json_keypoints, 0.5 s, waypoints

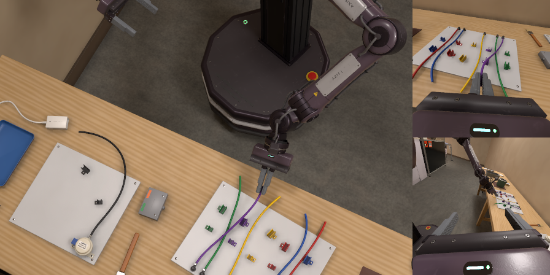R 459 -39 1075, -17 93 -32, 89 28 36, 110. L 541 505 864, 77 33 -54, 39 -92 0, 5. Base. Camera 968 934 2743, -21 -32 -92, -71 70 -8
{"right": {"points": [479.2, -150.9, 1113.5, 401.3, -57.7, 1051.3, 516.9, -20.7, 1097.8]}, "left": {"points": [447.8, 466.1, 928.7, 545.6, 494.2, 863.8, 536.0, 516.7, 863.7]}, "base": [0.0, 0.0, 0.000]}

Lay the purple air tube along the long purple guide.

{"right": {"points": [479.4, -151.4, 1113.4, 401.4, -58.2, 1051.3, 517.1, -21.2, 1097.6]}, "left": {"points": [459.0, 450.9, 924.6, 550.3, 492.9, 858.2, 540.1, 510.1, 858.2]}, "base": [-0.1, 0.0, 0.000]}
